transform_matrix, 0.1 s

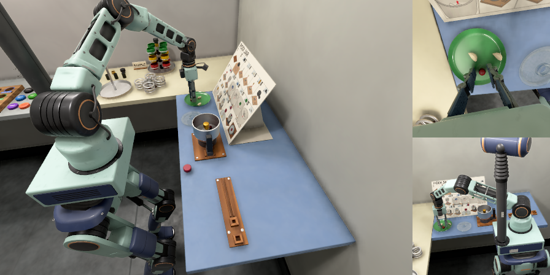R 343 530 831, 0 0 -100, 15 -99 0, 33. Base. Camera 320 -415 1435, 6 71 -70, 99 -14 -5
matrix: 0.989 0.148 0.003 0.343 0.148 -0.989 0.003 0.530 0.004 -0.002 -1.000 0.831; gripper: 0.033
base: 0.000 0.000 0.000

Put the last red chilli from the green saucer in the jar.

matrix: 0.988 0.157 0.003 0.343 0.157 -0.988 0.003 0.530 0.004 -0.003 -1.000 0.832; gripper: 0.018
